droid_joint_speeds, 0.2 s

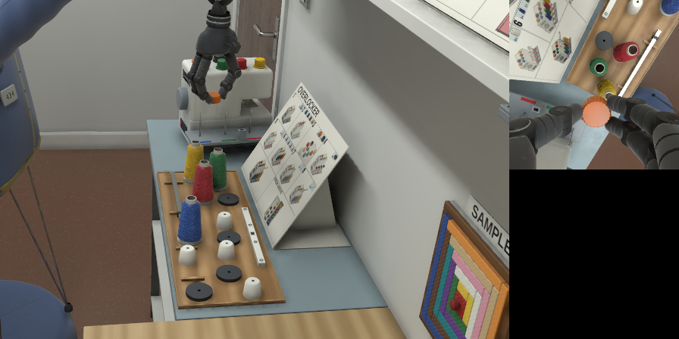R joints 137 20 -115 106 -71 40 -45, 680 -21 257, 0 0 -100, -79 -61 1, 28, tips 0 -25 176, 15 25 178, -15 25 178. Torso joints 471. Base. Camera 786 -1751 905, 1 90 -45, 100 3 8

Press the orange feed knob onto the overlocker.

[0.08, -0.34, 0.12, -0.18, 0.07, 0.17, 0.02, 0.91, 0.000, 0.000, 0.000, 0.000, -0.005, -0.002, 0.000, -0.005, 0.000, 0.002, 0.000, 0.000, 0.00]
